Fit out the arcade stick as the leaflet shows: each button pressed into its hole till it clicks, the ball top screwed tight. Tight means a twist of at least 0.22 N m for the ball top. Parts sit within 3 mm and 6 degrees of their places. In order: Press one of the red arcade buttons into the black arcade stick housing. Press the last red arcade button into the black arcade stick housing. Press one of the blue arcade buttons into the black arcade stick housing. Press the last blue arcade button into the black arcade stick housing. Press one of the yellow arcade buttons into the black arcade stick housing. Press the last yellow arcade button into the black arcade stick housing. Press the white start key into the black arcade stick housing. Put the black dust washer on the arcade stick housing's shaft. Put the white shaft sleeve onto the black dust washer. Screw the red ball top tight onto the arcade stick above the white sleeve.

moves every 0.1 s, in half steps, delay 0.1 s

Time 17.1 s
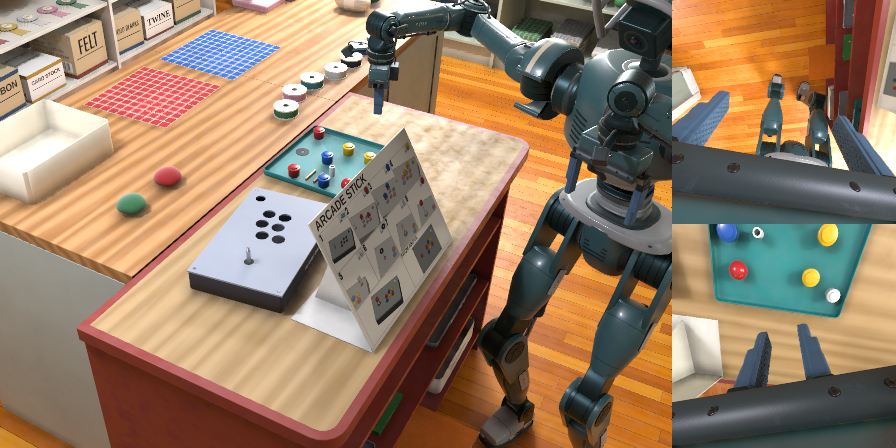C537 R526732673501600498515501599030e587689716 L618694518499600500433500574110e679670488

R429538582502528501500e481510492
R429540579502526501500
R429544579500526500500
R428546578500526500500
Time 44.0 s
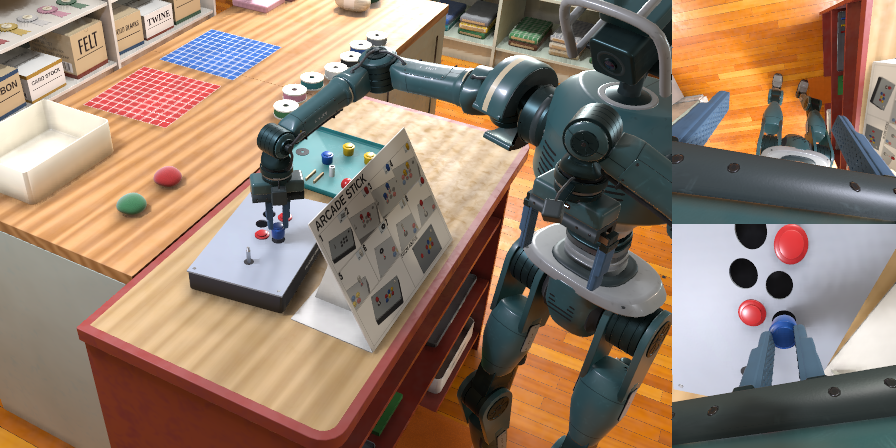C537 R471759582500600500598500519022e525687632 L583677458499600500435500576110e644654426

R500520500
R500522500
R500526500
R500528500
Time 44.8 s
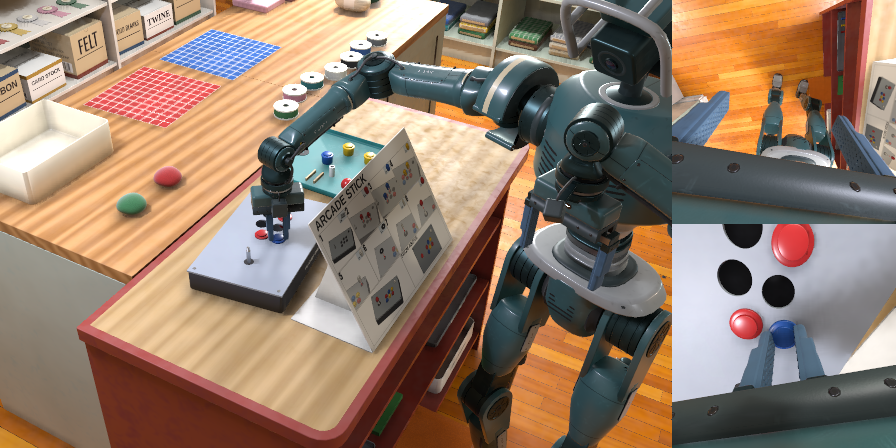C537 R471766582499600500598501519022e525689630 L584677458499600500435500576110e644654426

R500504500
R500498500
R500496500
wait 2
R500496500500500500515
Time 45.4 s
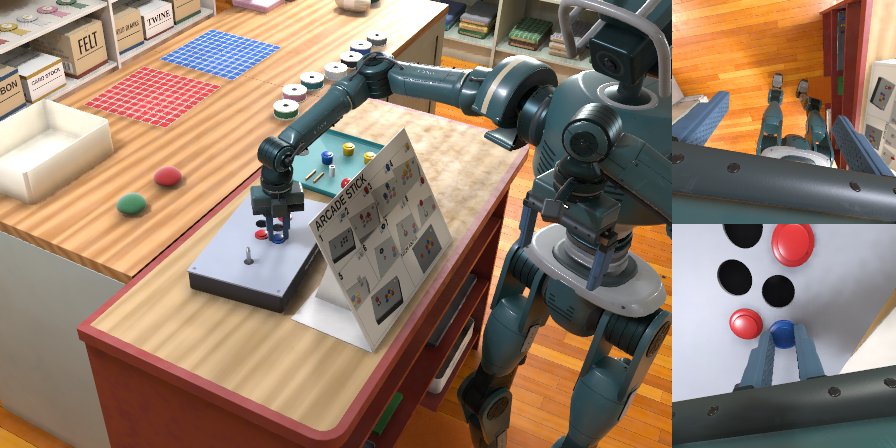C537 R471766582500600500598500519022e525689630 L583677458499600500435500576110e644654426

R500496500500500500507
hold
hold
R502498501
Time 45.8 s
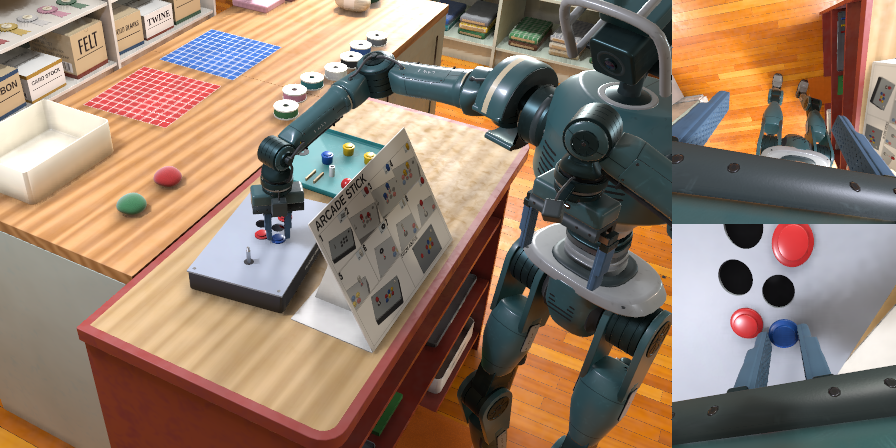C537 R471766582500600500598500519029e525689630 L583677458499600500435500576110e644654426

R501482506
R500462516
R501450543
R503450568
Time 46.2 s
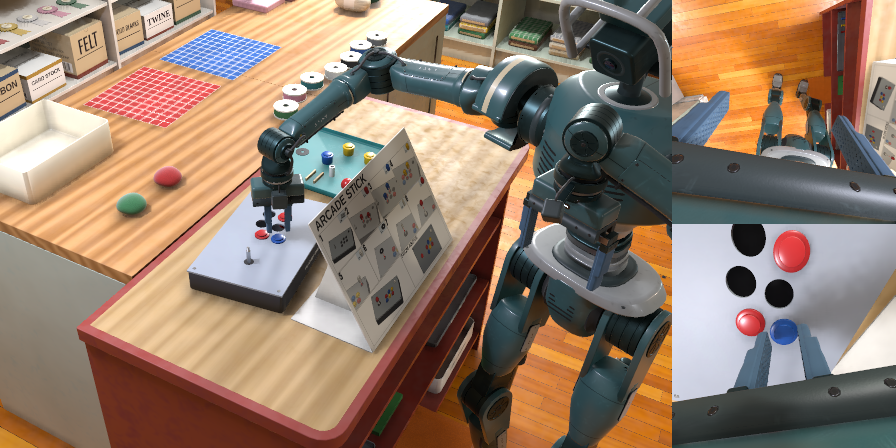C537 R471760585499600500598501519029e526687632 L583677458499600500435500576110e644654426

R504460592
R507472604
R510484613
R513492612
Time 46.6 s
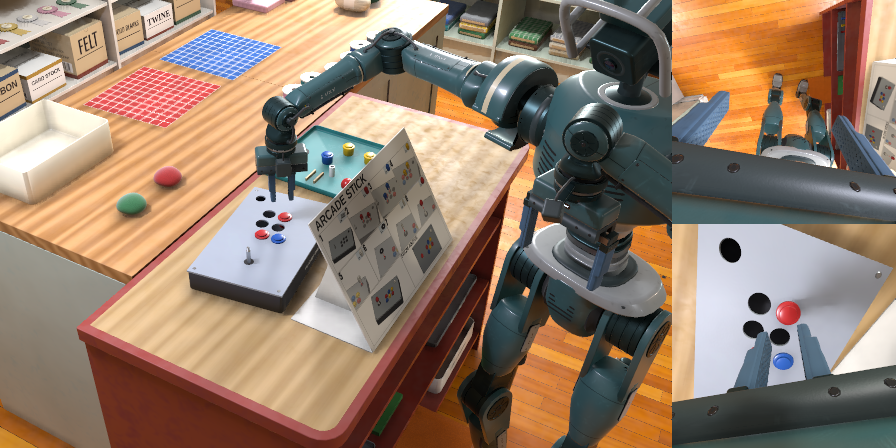C537 R472753605499600500598501519029e533680641 L583677458499600500435500576110e644654426

R516498612
R520502610e544474531
R524508611
R526510610
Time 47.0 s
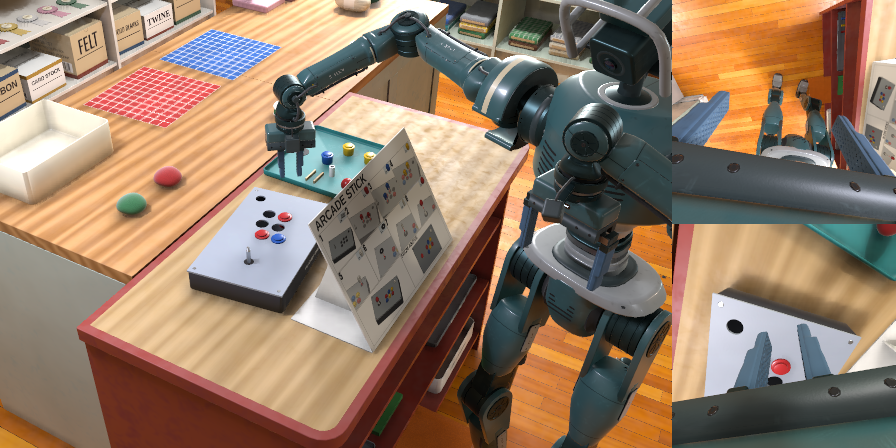C537 R476752628499600500598501519029e543672649 L583677458499600500435500576110e644654426

R530514611
R531516609
R534518606
R537520606
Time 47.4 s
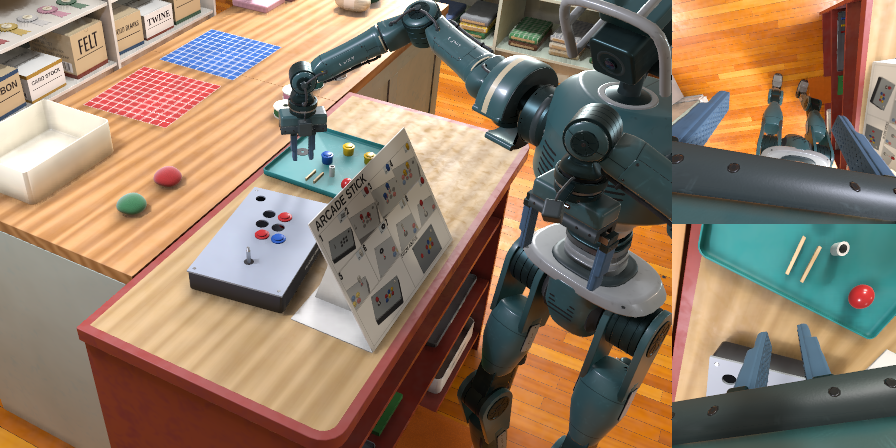C537 R482755652499600500598501519029e550668653 L583677458499600500435500576110e644654426

R539522603
R541524601e515510510
R540528593e514518509
R537530580
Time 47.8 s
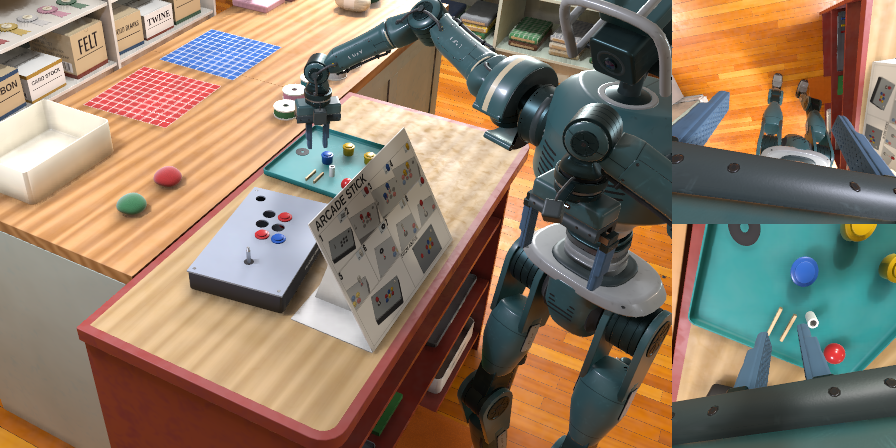C537 R491760673499600500598501519029e554668655 L583677458499600500435500576110e644654426

R528528557
R517524535
R507514516
hold
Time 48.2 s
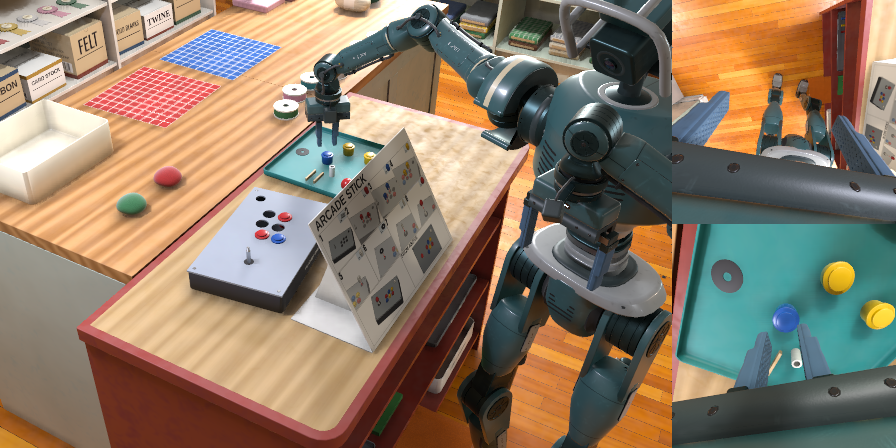C537 R496766684499600500598501519029e554671655 L583677458499600500435500576110e644654426

hold
R500500500
R500504500
R500518500
R500530500
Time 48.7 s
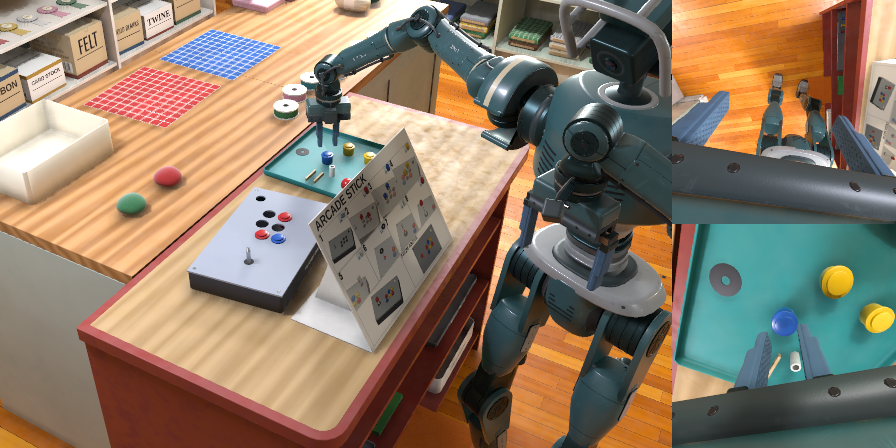C537 R496767685499600500598501519029e554672655 L583677458499600500435500576110e644654426

R500532500
R502524501
R500518500
R500514500
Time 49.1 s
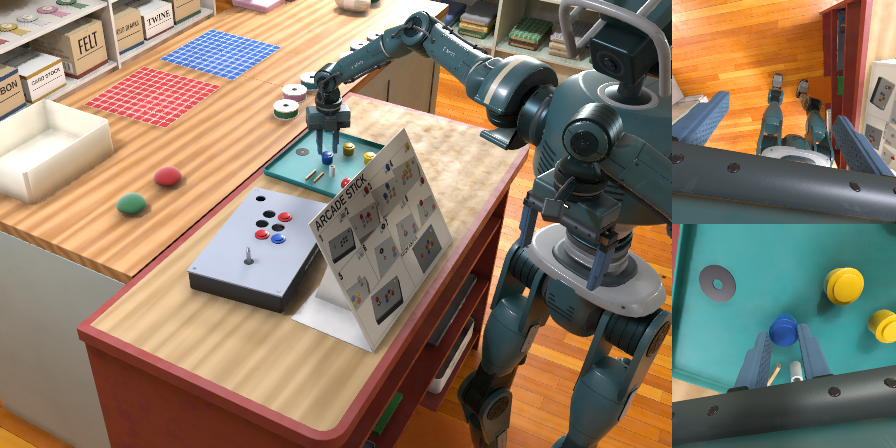C537 R496773685499600500598501519029e551675654 L583677458499600500435500576110e644654426

R500508500
hold
hold
R500504500501500498483
hold
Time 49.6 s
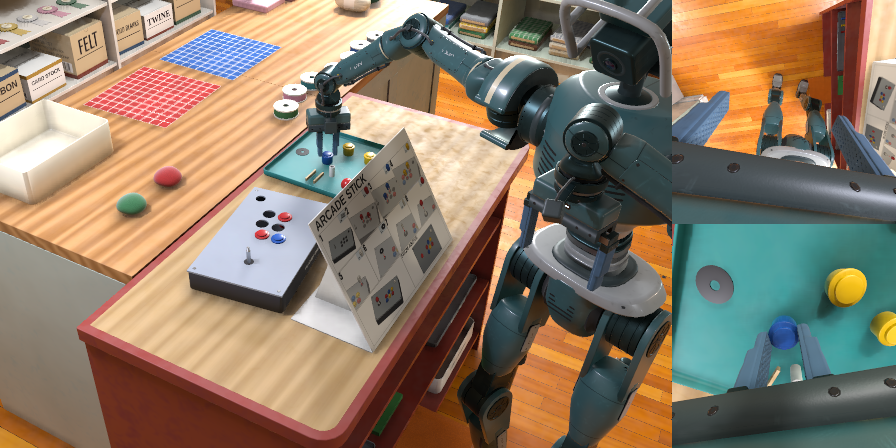C537 R496774685499600500598501519029e550676653 L583677458499600500435500576110e644654426

hold
hold
hold
hold
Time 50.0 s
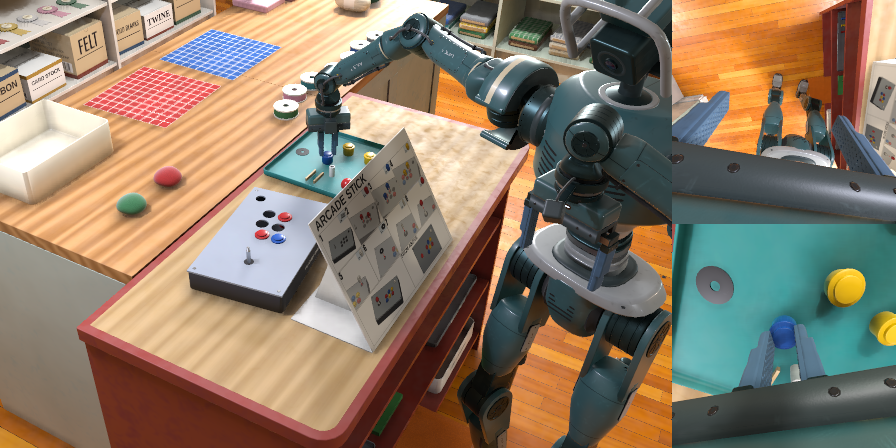C537 R497774685499600501598500519023e549676653 L583677458499600500435500576110e644654426

hold
hold
R495490488
R490474474
R483460452
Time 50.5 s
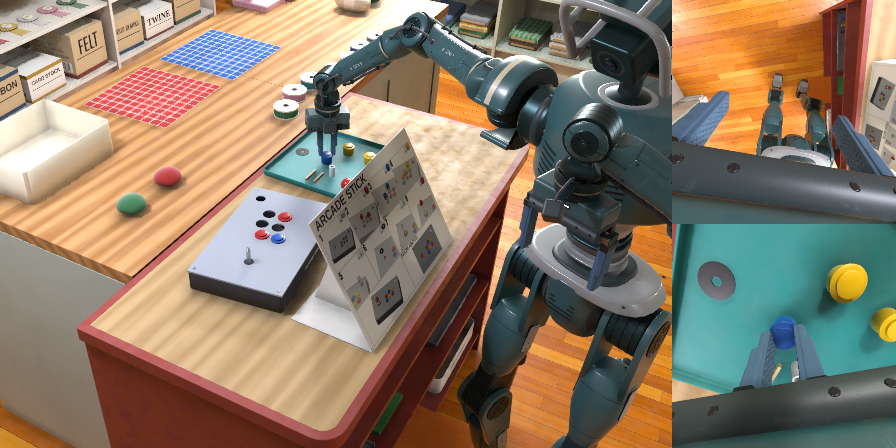C537 R496772683500600501598500519022e550675653 L583677458499600500435500576110e644654426

R474458431
R464462412
R460468404497500500500
R458474400
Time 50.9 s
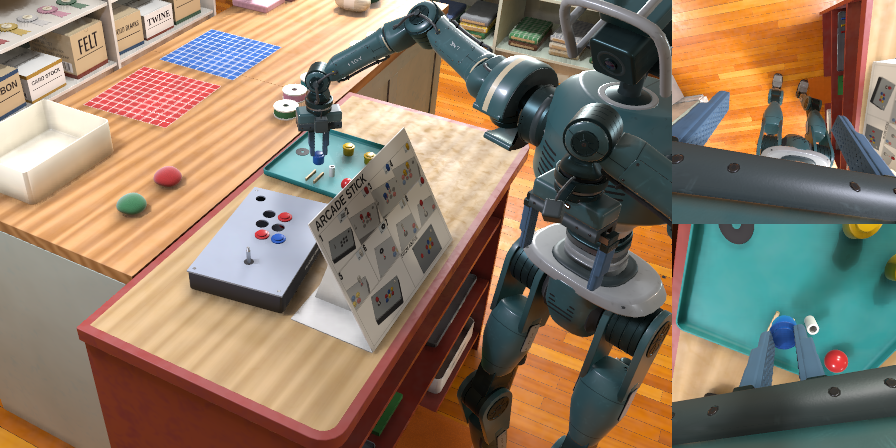C537 R490764668500600501598500519022e552669654 L583677458499600500435500576110e644654426

R459478399
R459480399500500500500e478512489
R459482399e476520488
R458484397
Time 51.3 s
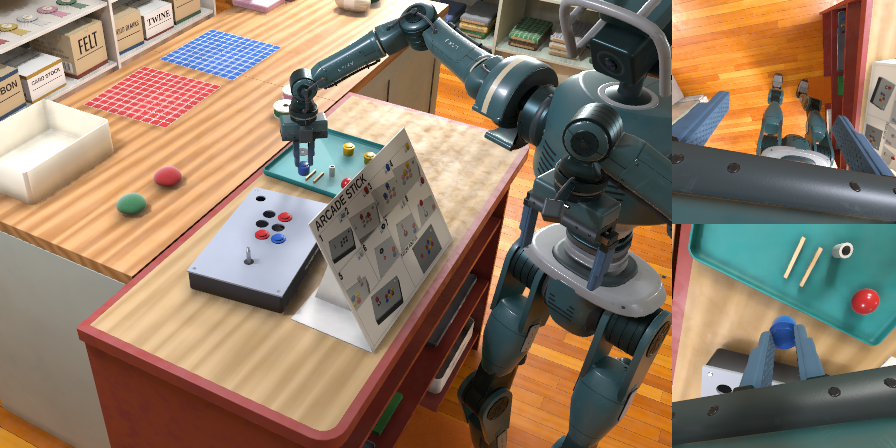C537 R481759647499600501598500519022e548669652 L583677458499600500435500576110e644654426

R458486397
R458488397
R458490397
R458492397
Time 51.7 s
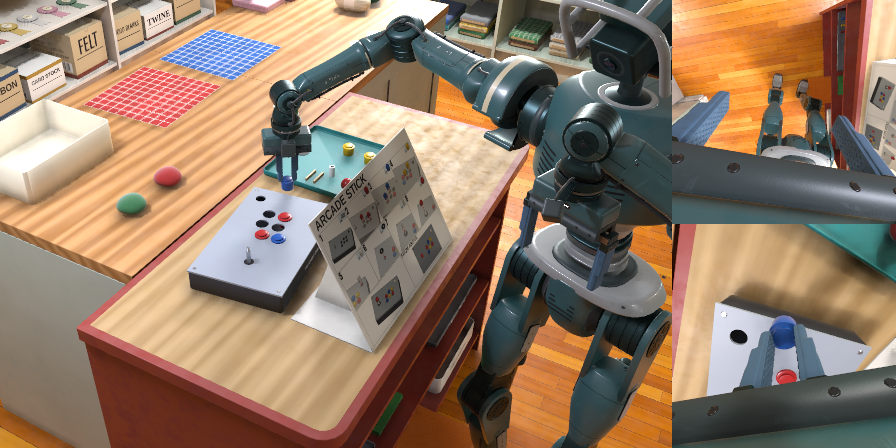C537 R472756625500600500598500519022e541675647 L583677458499600500435500576110e644654426

R458496397
R460500404
R464504415500500503500
R474510437
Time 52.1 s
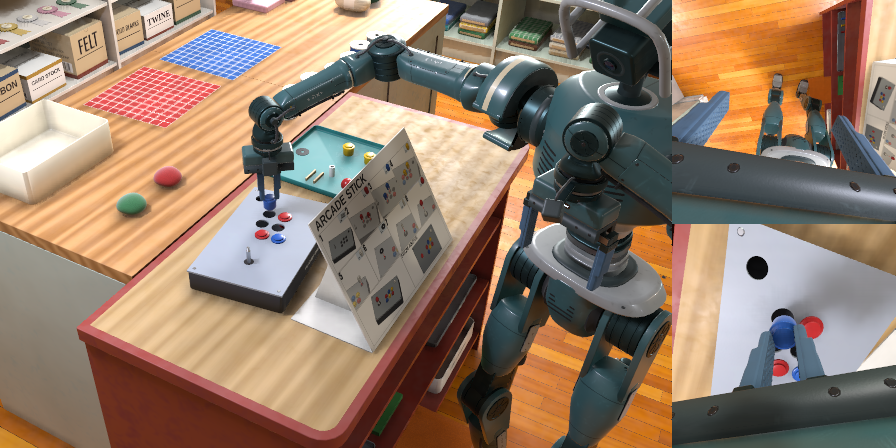C537 R464756604500600500598500519022e530682638 L583677458499600500435500576110e644654426

R484514460
R491510482
hold
hold
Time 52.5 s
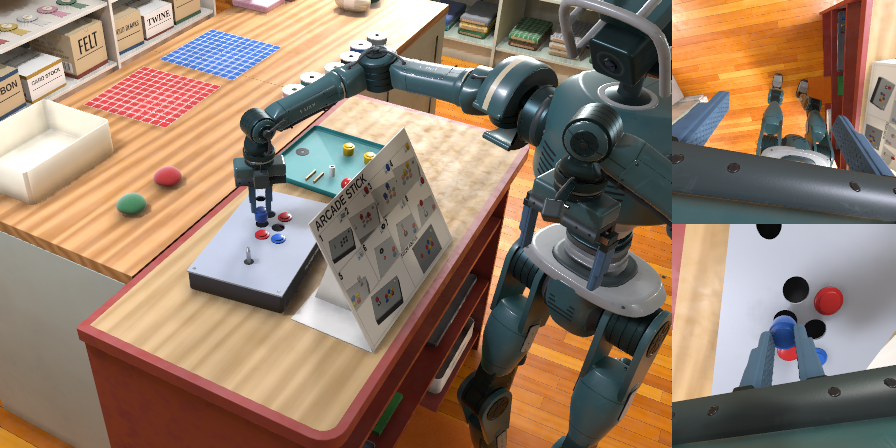C537 R460758597499600500598501519022e525686631 L583677458499600500435500576110e644654426

hold
R502508501
R503516503501500498500
R503520503
R500520500
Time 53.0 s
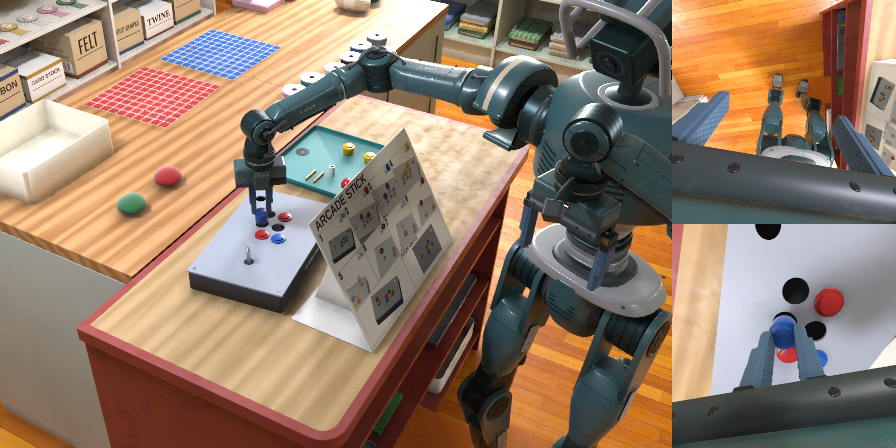C537 R461759597499600501598501519022e525686631 L583677458499600500435500576110e644654426

R500522500
R500526500
R500528500
R500526500
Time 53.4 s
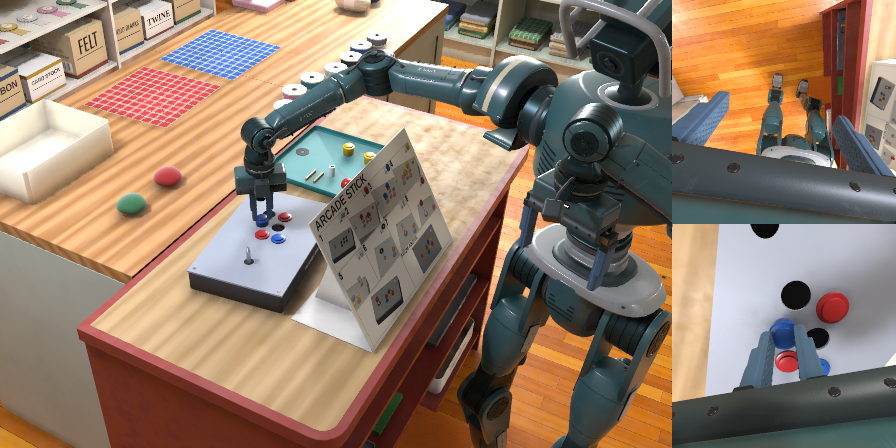C537 R461764597499600501598500519022e525688630 L583677458499600500435500576110e644654426

R500516500
hold
hold
R500504500
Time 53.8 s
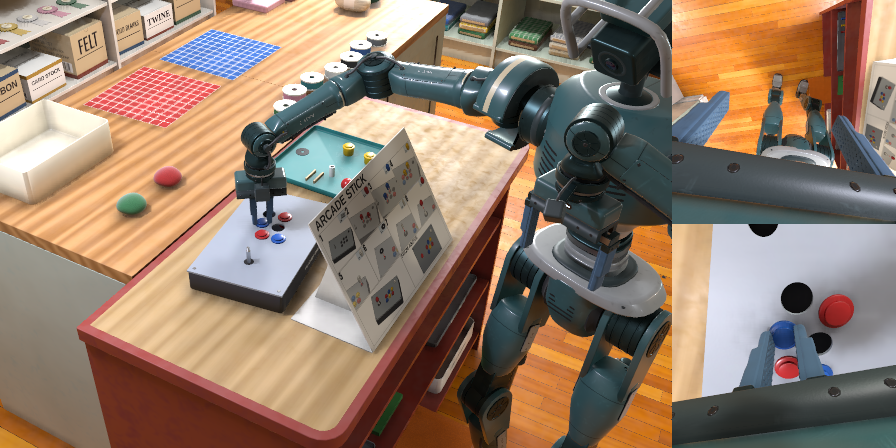C537 R461766597499600501598500519022e524689629 L584677458499600500435500576110e644654426

R500500500
R500498500
hold
hold
R500498500500500500514
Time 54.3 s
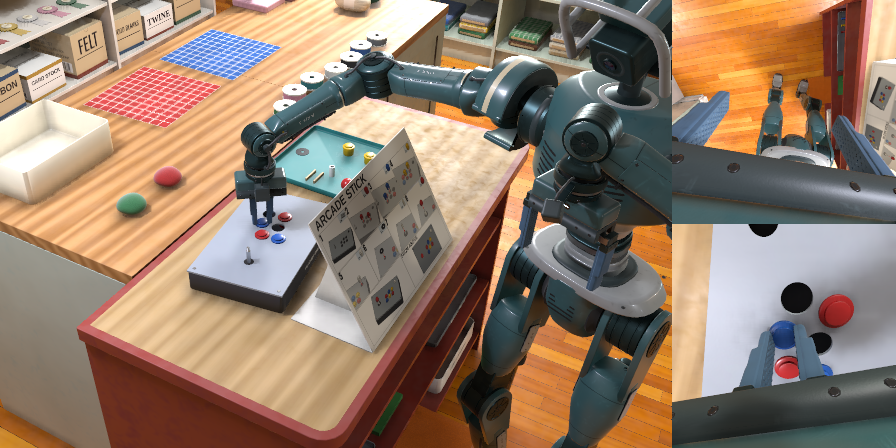C537 R461766597500600501598500519022e524689630 L583677458499600500435500576110e644654426

R500498500500500500507
hold
hold
R503490505
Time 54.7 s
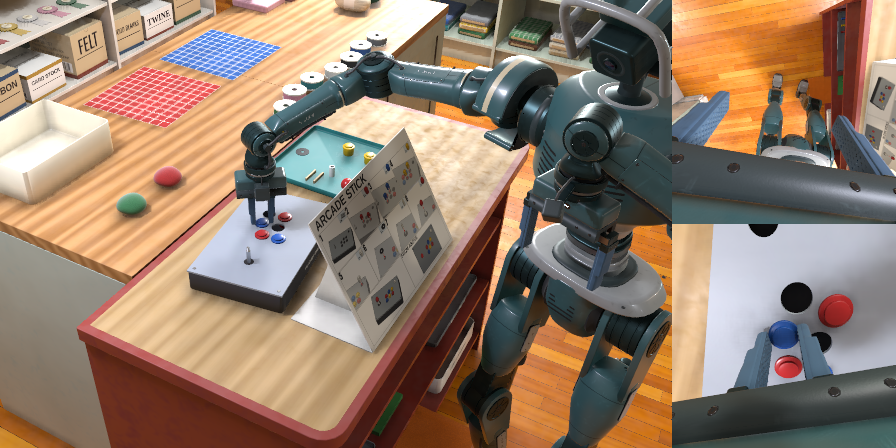C537 R461766597500600501598500519029e524689630 L583677458499600500435500576110e644654426

R508474512
R521462528
R537460552
R554466573498500499500
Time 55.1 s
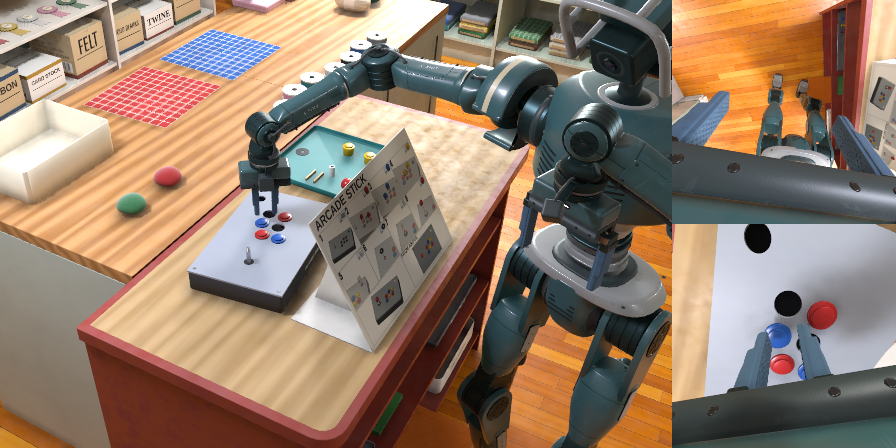C537 R464760601499600501598501519029e527686633 L583677458499600500435500576110e644654426

R562476585
R568486590
R568492590e566452549
R567496592e566458542
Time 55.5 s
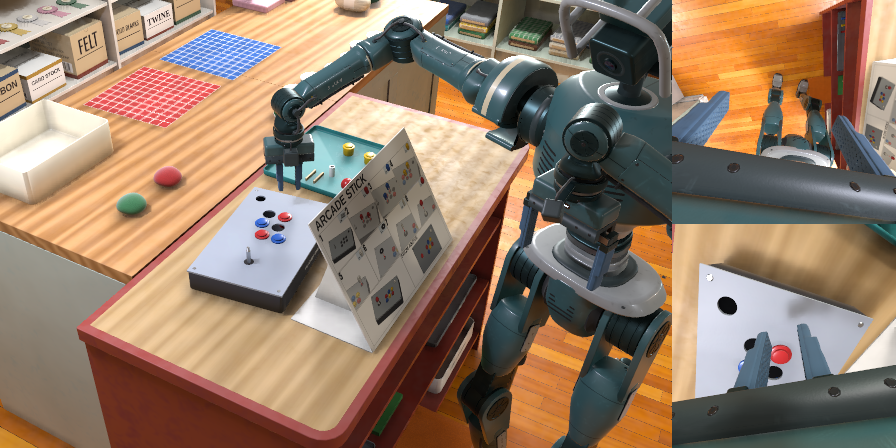C537 R477756619499600501598501519029e539675646 L583677458499600500435500576110e644654426

R567500592e570462538
R568504593
R568504590
R567506592
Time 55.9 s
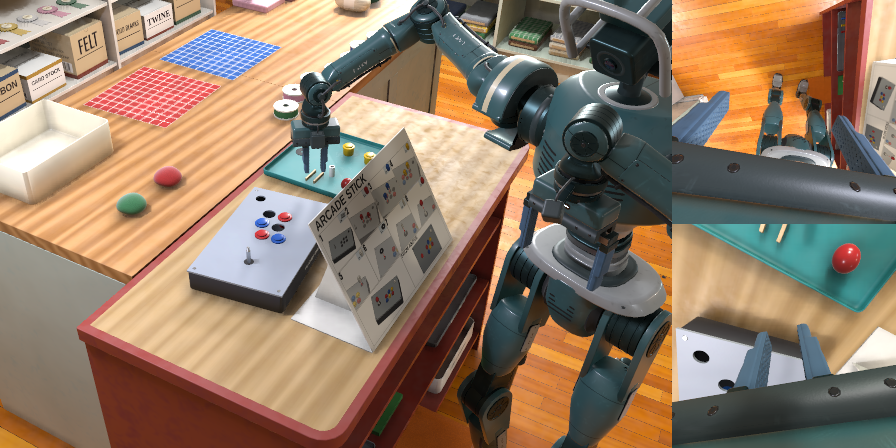C537 R491756639499600500598501519029e554666654 L583677458499600500435500576110e644654426

R567510592
R567512592e555486515
R567512592e555494515
R565516591e552498512
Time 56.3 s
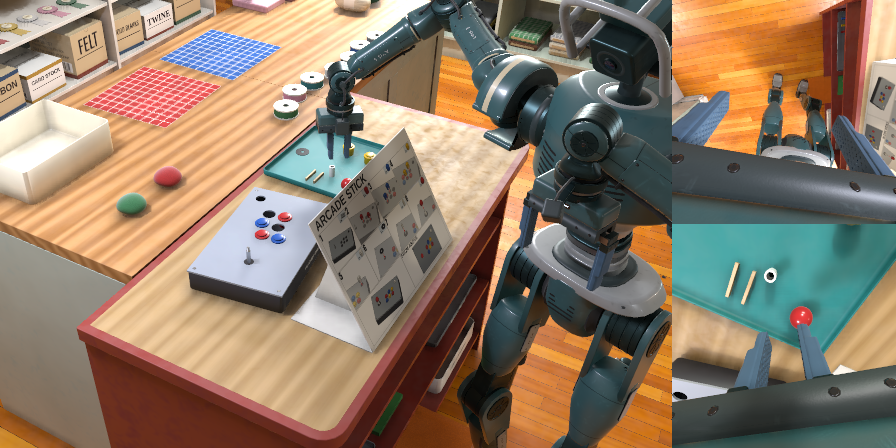C537 R505758658499600501598501519029e566661658 L583677458499600500435500576110e644654426

R566518589e546502510
R563520586e539510509
R558522580e535514508
R546524564e525520508
